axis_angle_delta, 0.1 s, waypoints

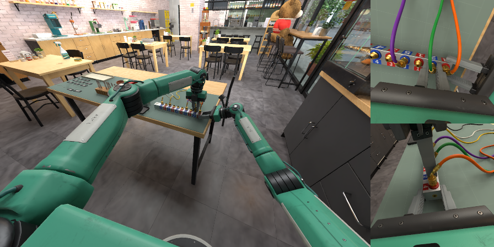R 768 89 20, 12 92 -38, 99 -13 0, 35. L 778 130 51, 0 -1 -100, -10 -99 1, 15. Camera 139 23 473, 74 20 -64, 26 -97 0

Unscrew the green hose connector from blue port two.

right position: 0.0 0.0 0.0; rotation: -0.47 0.23 0.85 0.2; gripper: 2.4
left position: 0.0 0.0 -0.1; rotation: 0.02 0.01 1.00 27.6; gripper: 0.8
